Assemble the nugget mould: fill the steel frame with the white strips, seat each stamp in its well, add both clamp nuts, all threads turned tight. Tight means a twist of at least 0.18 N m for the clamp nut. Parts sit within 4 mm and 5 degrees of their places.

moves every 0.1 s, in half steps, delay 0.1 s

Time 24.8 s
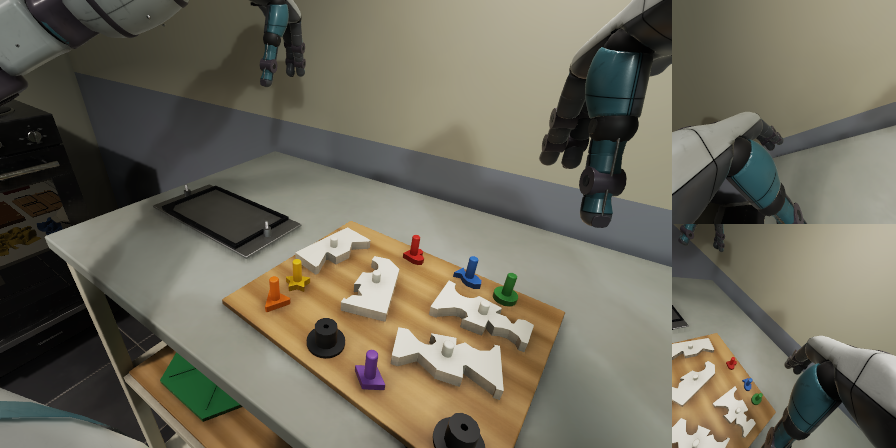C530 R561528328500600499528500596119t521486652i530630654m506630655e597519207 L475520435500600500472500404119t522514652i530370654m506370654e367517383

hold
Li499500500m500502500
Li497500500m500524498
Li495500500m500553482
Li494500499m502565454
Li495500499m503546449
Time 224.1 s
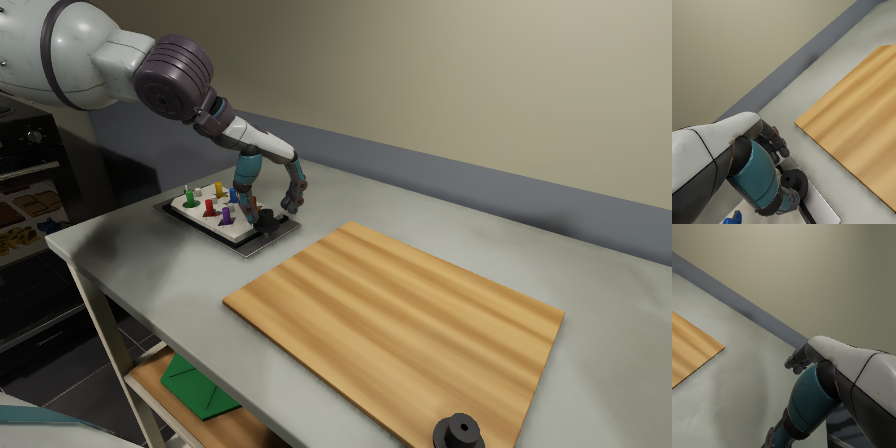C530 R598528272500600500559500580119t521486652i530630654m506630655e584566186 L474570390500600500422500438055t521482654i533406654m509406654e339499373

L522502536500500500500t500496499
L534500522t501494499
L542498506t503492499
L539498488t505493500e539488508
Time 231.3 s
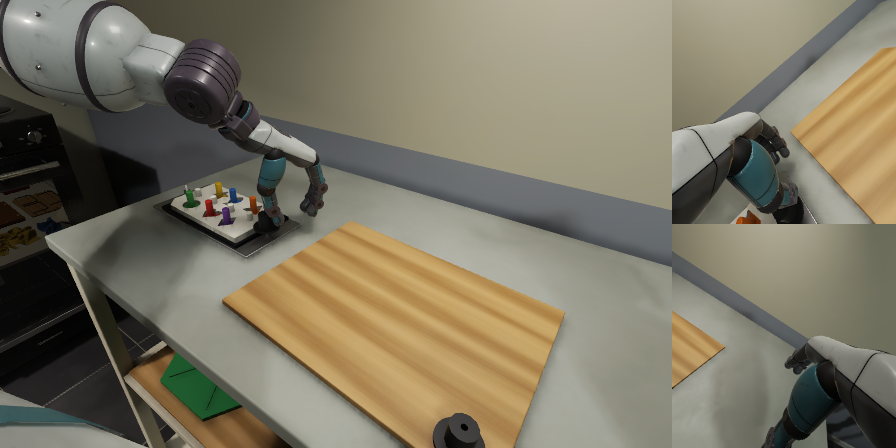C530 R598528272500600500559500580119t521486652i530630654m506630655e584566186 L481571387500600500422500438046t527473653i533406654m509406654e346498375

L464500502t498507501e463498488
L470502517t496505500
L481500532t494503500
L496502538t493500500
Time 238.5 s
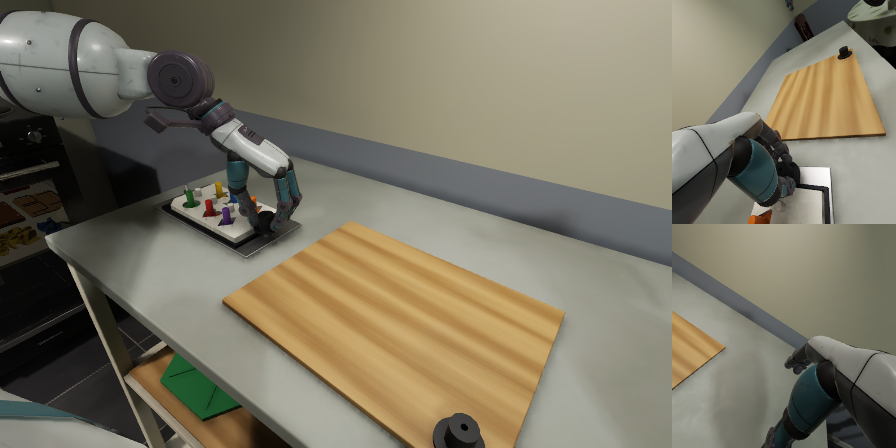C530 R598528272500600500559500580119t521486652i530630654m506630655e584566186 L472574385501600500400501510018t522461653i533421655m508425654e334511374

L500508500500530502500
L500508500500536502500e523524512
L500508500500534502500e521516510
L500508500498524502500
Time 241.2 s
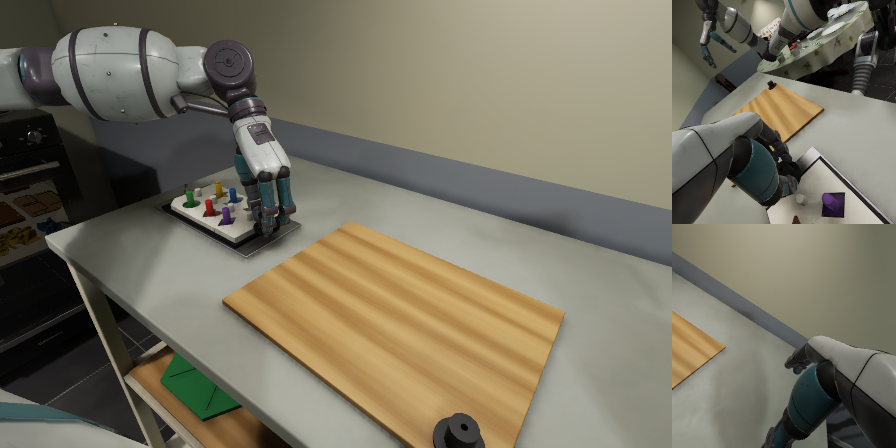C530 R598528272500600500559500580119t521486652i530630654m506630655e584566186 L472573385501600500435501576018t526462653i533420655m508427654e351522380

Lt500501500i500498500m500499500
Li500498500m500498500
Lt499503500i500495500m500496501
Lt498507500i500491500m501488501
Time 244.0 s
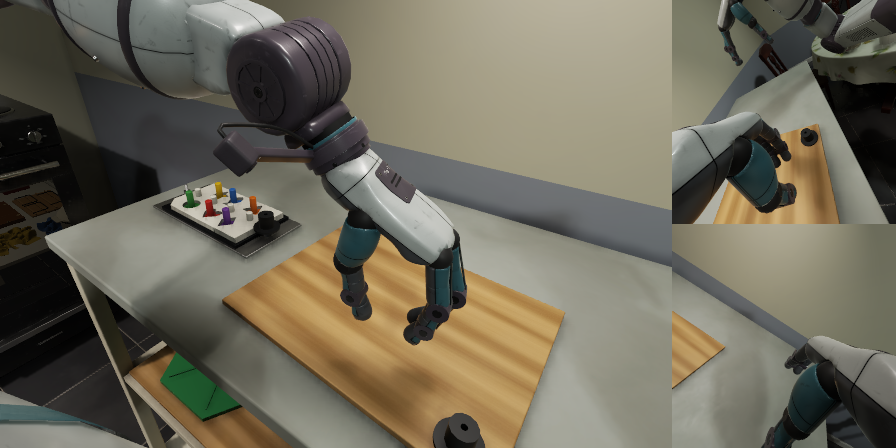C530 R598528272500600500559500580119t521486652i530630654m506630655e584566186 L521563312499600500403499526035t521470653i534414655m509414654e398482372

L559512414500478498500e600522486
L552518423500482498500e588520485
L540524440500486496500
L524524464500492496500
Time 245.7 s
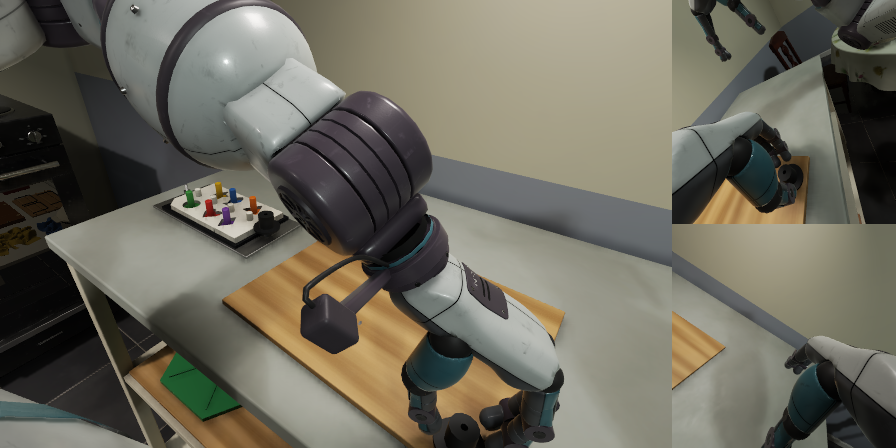C530 R598528272500600500559500580119t521486652i530630654m506630655e584566186 L533574294500600500401500512035t521470653i534414655m509414654e421490369

L500504500
Le500490496
hold
hold
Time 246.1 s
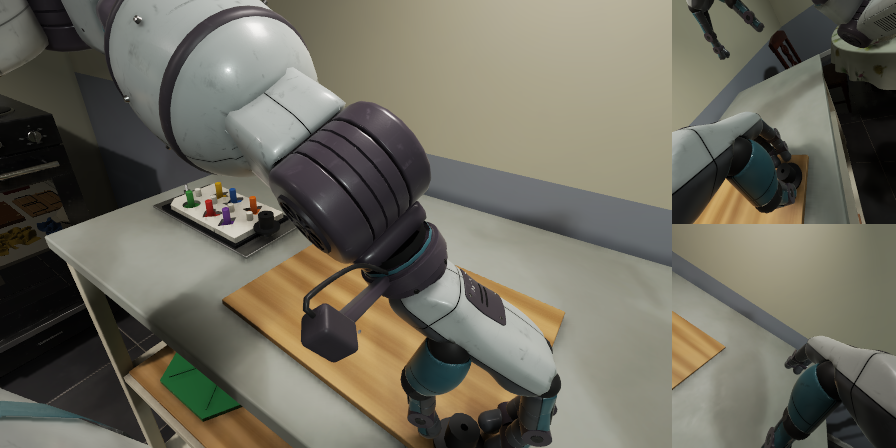C530 R598528272500600500559500581119t521486652i530630654m506630655e584566186 L533575294500600500401500512035t521470653i534414655m509414654e421489369

Li500502500m500501500
Lt501496500i500505500m500505500
Li500505500
Lt500496500i500506500m500505500
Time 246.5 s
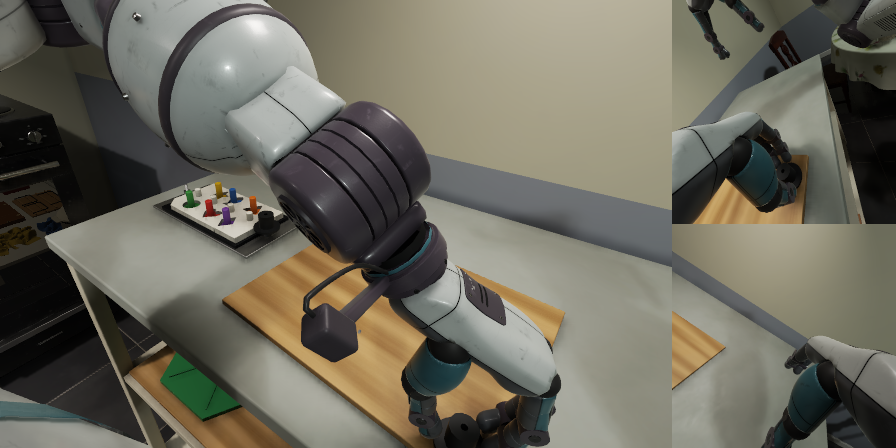C530 R598528272500600500559500581119t521486652i530630654m506630655e584566186 L533575294500600500401500512029t521468653i534418655m509418654e421489369

Lt500497500i500506500m500505500
Lt500497500i500506500m500505500
Lt500497500i500506500m500505500
Lt500501500i500501500m500505500
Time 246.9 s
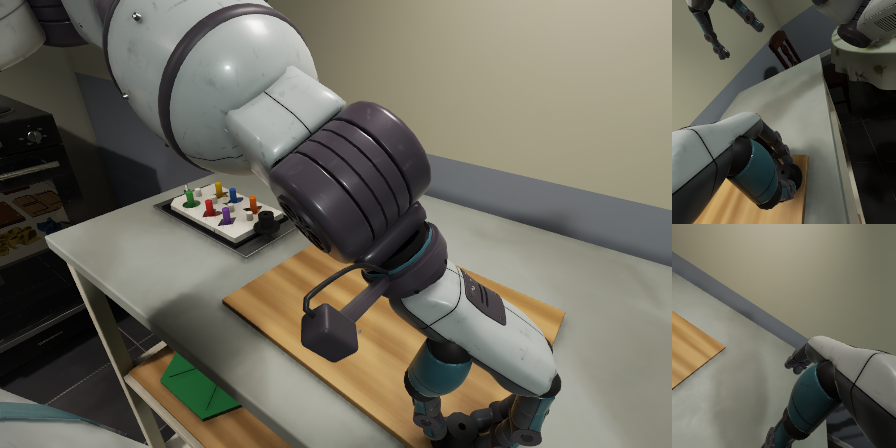C530 R598528272500600500559500580119t521486652i530630654m506630655e584566186 L533575294500600500401500512020t521465653i534425655m509423655e421489369

Lt500498499i500502499m500501499
Lt501492498i499504498m500502498
Lt501488497i499505498m500502498
Lt501490498m500503499
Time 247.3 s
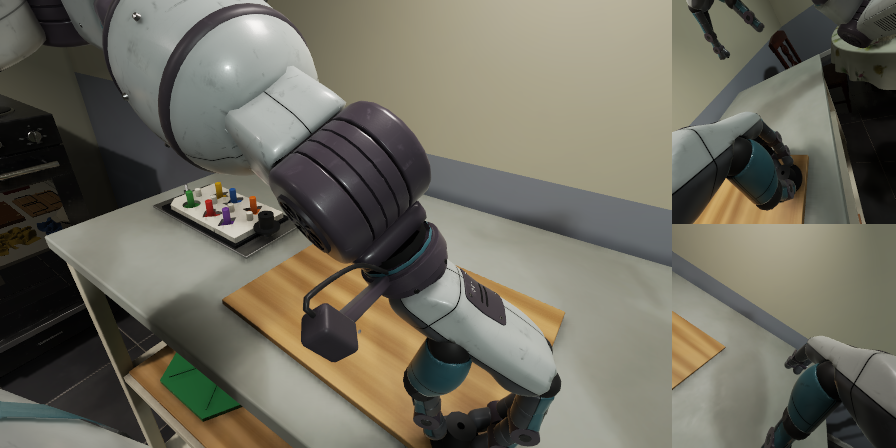C530 R598528272500600500559500580119t521486652i530630654m506630655e584566186 L533575294500600500401500512018t522464653i534426654m509424654e421489369

hold
Lt500491498i499505499m500504499
hold
hold
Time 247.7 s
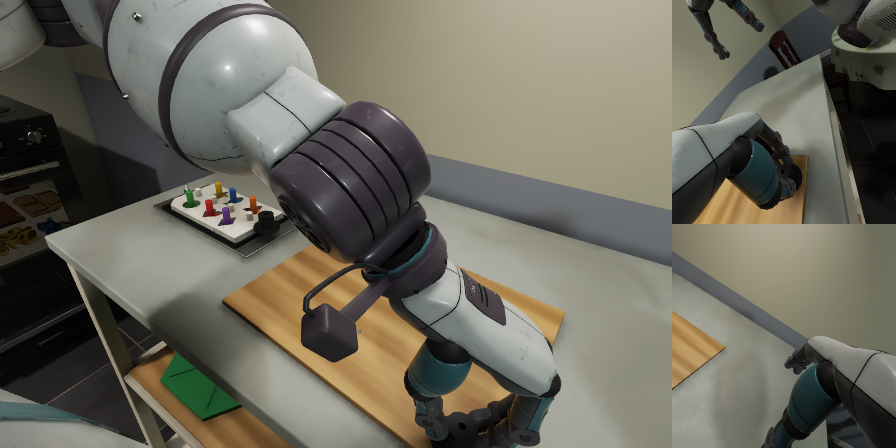C530 R598528272500600500559500580119t521486652i530630654m506630655e584566186 L533575294500600500401500512018t522463653i534426655m509424654e421489369

L498490500t500490498i499506498
L496478504500498500500
L486462517500494500500m499505498
L472452533500490500500t501489497
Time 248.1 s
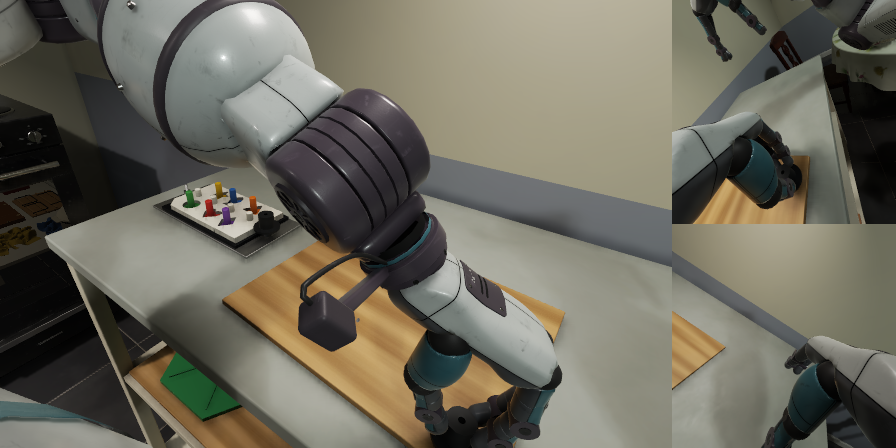C530 R598528272500600500559500580119t521486652i530630654m506630655e584566186 L532571295500600500401500510018t521463653i534426655m509424654e419487369

L452454555500484502500
L438464572500478502500m500505498e408470515
L427476583500474500500t501489497i499506498e398476514
L425486587500474500500t501488497m500506497e394486513
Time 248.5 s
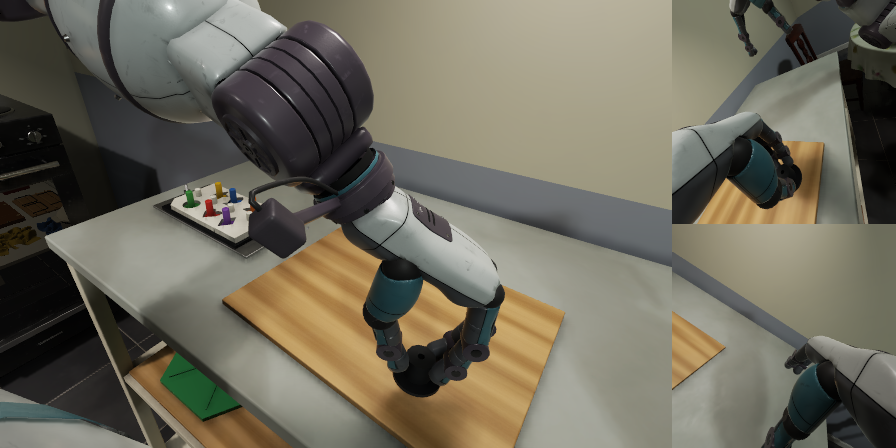C530 R598528272500600500559500581119t521486652i530630654m506630655e584566186 L520563309500600500400500496017t522463653i534426654m508424654e401482372

L423494587500474502500e394496513
L425498587502472502500e399496508
L425500587502472502500e399498504
L425500589500474502500e398502500
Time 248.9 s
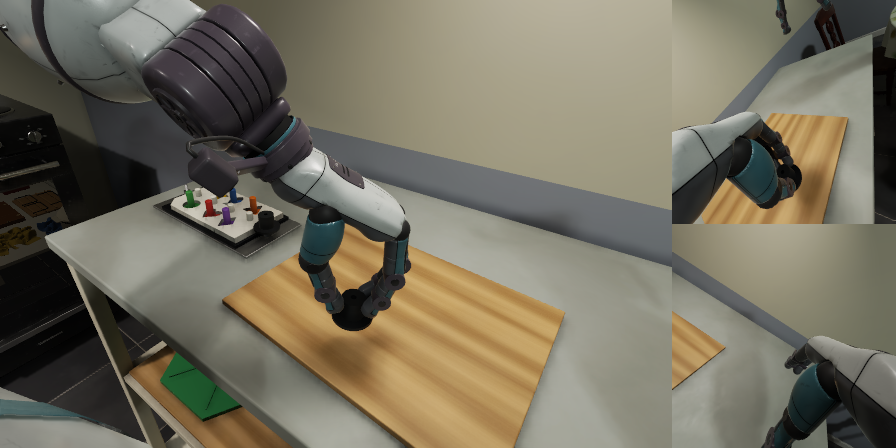C530 R598528272500600500559500581119t521486652i530630654m506630655e584566186 L505562327501600500403500477017t522463653i534426654m508425654e379481374

L423500589500474502500e398504496
L423500589502472502500
L425500585502472502500e403534500
L425500587502474500500e401552500
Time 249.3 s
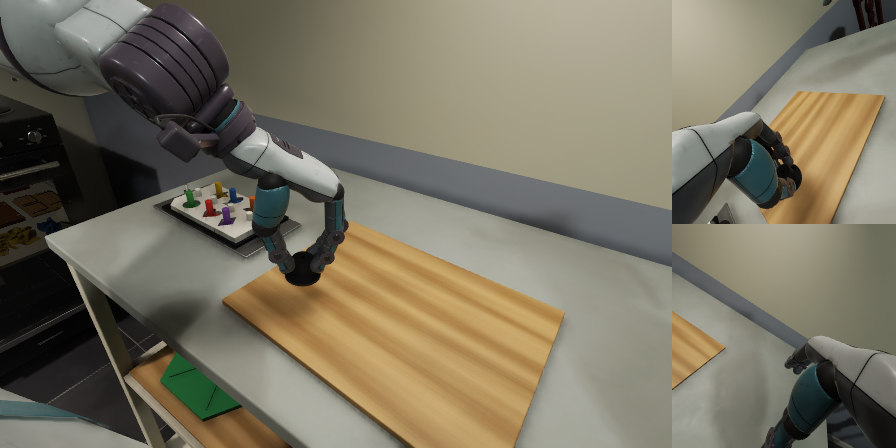C530 R598528272500600501559500581119t521486652i530630654m506630655e584566186 L489562345500600500409500459017t522463653i534426654m508425654e358485373

L425502589500474500500
L423502589500474502500
L425500587502472502500e420514478
L425498587502472502500e424510474
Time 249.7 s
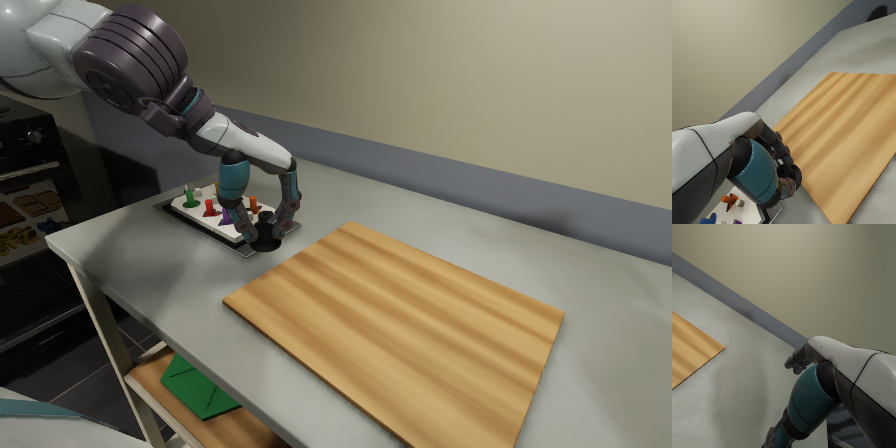C530 R598528272500600500559500581119t521486652i530630654m506630655e584566186 L473563363500600499418500442017t522463653i534426654m508425654e338493371

L425498587502474502500e426512472
L425500589502474502500e430516473
L425502589502472502500e436516473
L425498589502472500500t499488497m500505498e441514472
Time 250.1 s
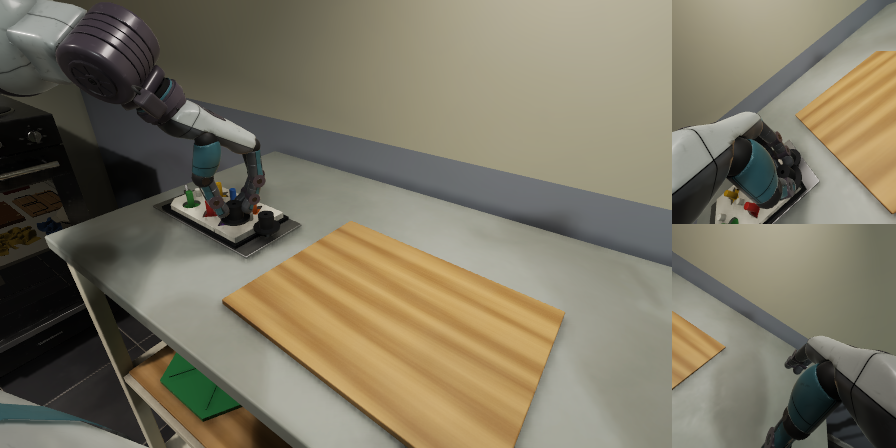C530 R598528272500600500559500581119t521486652i530630654m506630655e584566186 L455562383500600500433500426017t522463653i534426654m508425654e324496365

L425498587500474500500e445516472
L423500585500474502500e448512473
L423502587502472502500e456514475
L425500589502472500500e464516478
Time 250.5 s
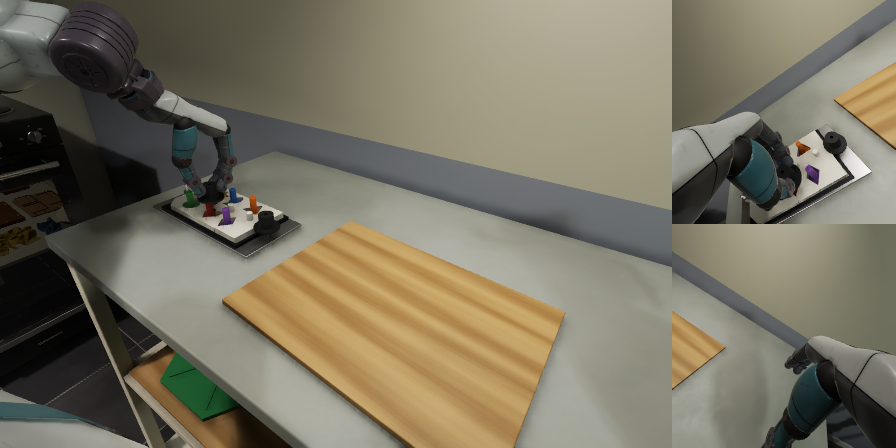C530 R598528272500600500559500581119t521486652i530630654m506630655e584566186 L440562401500600500448500414017t521463653i534426654m509424654e313499359

L427502587502474500500e468516481
L427504583502474502500e472512483
L436510572502478502500e479512488
L450514559502482500500e487514493
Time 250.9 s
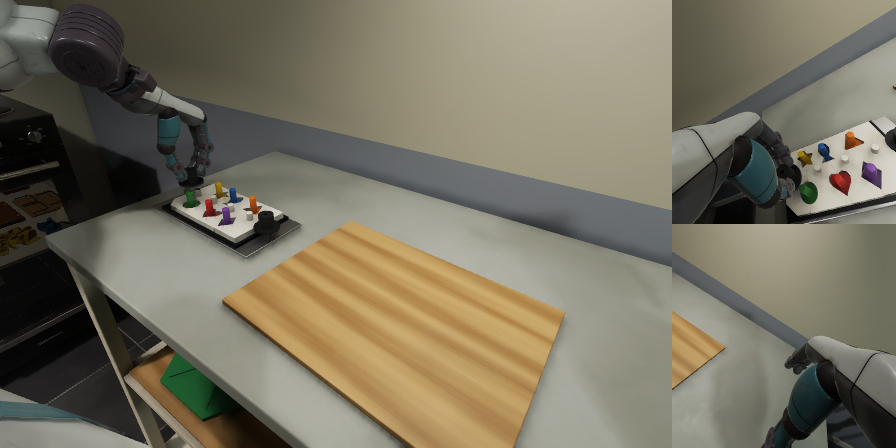C530 R598528272500600500559500581119t521486652i530630654m506630655e584566186 L427563416500600500462500407017t521463653i534426654m509424654e306502356

L468518537502488500500e490510495
L484516518
L495508506
L500504502
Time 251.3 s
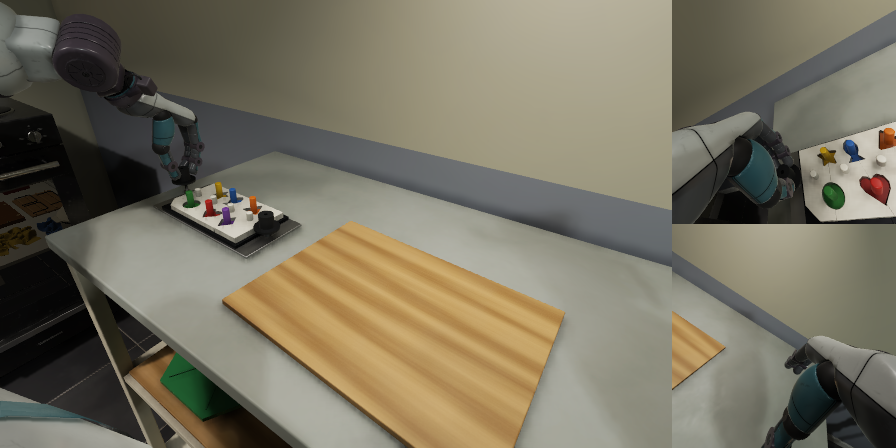C530 R598528272500600500559500581119t521486652i530630654m506630655e584566186 L422566421500600500467500406017t521463653i534426654m509424654e305504355

hold
hold
L502500500500500498500
L502502498500500496500
L502506498
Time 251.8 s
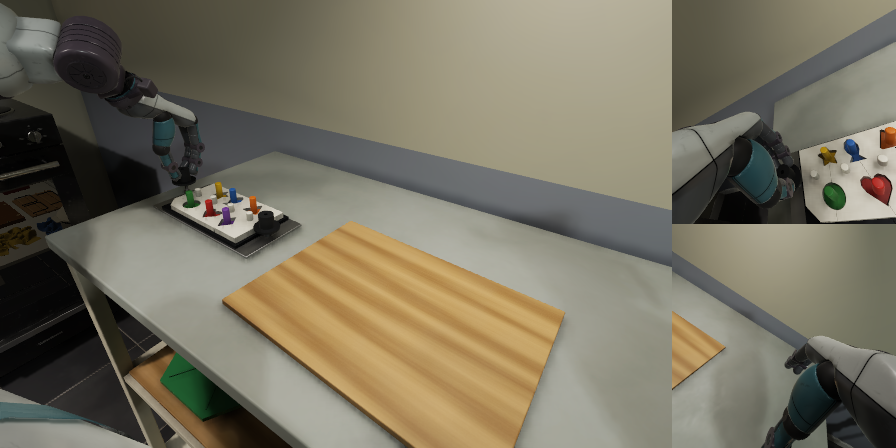C530 R598528272500600500559500580119t521486652i530630654m506630655e584566186 L423566421501600500467501406017t521463653i534426654m509424654e305505355

L500508500
L500508500
L500506500t501488497
L500506500
